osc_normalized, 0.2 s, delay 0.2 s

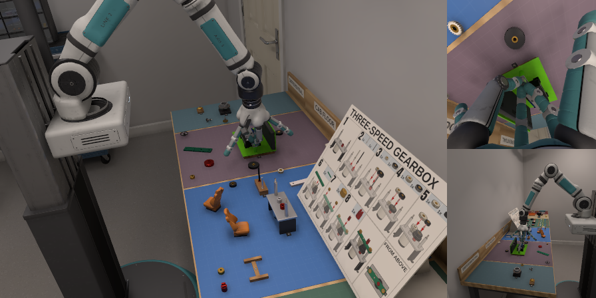R 551 40 62, 5 18 -98, -12 98 18, 7, tips 0 -12 147, 113 -37 129, 8 9 147, -6 8 150, -113 -36 129. Base. Camera 313 -1047 709, 10 85 -52, 98 -18 -11

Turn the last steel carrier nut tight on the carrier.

[-0.004, -0.001, 0.002, 0.035, 0.124, -0.625, 1.00, 0.000, 0.000, 0.000, -0.009, 0.002, 0.009, 0.001, 0.008, 0.002, 0.000, 0.000, 0.000, 0.006, 0.003, 0.003, 0.000, 0.000, 0.000]
